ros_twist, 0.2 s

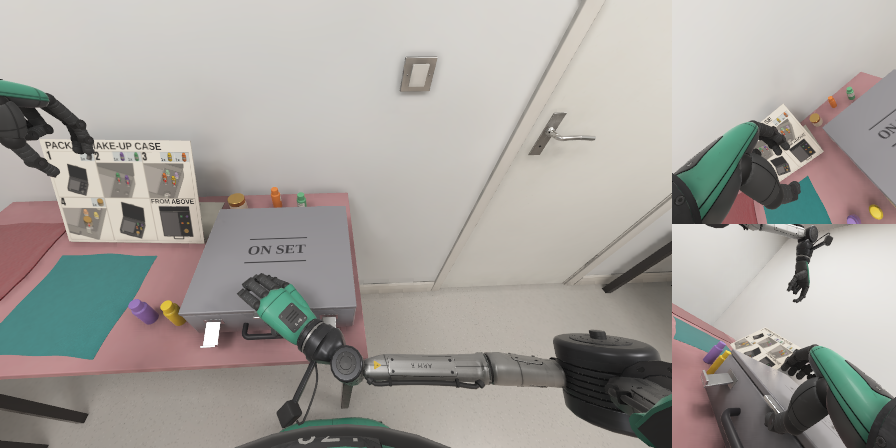R 342 142 123, 50 57 -65, 41 50 76, 65, tips 15 6 124, 21 87 125, 4 87 125, -12 88 122, -27 89 109. L 473 402 395, 1 0 -100, -100 10 -1, 48, tips 15 -16 124, 24 -78 125, 6 -78 125, -10 -40 66, -22 -39 60. Base. Head -3 44. Camera 96 -4 611, 69 -4 -72, -5 -100 0

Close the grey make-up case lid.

right_twist: {linear: {x: -0.004, y: 0.000, z: -0.021}, angular: {x: 0.00, y: 0.00, z: 0.00}}
right_gripper: {position: 0.064}
right_thumb: {thumb_x: 0.000, thumb_y: 0.000, thumb_z: 0.000}
right_index: {index_x: 0.000, index_y: 0.000, index_z: 0.000}
right_middle: {middle_x: 0.000, middle_y: 0.000, middle_z: 0.000}
right_ring: {ring_x: 0.000, ring_y: 0.000, ring_z: 0.000}
right_little: {little_x: 0.000, little_y: 0.000, little_z: 0.000}
left_twist: {linear: {x: 0.000, y: 0.000, z: 0.000}, angular: {x: 0.00, y: 0.00, z: 0.00}}
left_gripper: {position: 0.048}
left_thumb: {thumb_x: 0.000, thumb_y: 0.000, thumb_z: 0.000}
left_index: {index_x: 0.000, index_y: 0.000, index_z: 0.000}
left_middle: {middle_x: 0.000, middle_y: 0.000, middle_z: 0.000}
left_ring: {ring_x: 0.000, ring_y: 0.000, ring_z: 0.000}
left_little: {little_x: 0.000, little_y: 0.000, little_z: 0.000}
cmd_vel: {linear: {x: 0.000, y: 0.000}, angular: {z: 0.00}}
head: {pan: 0.00, tilt: 0.00}
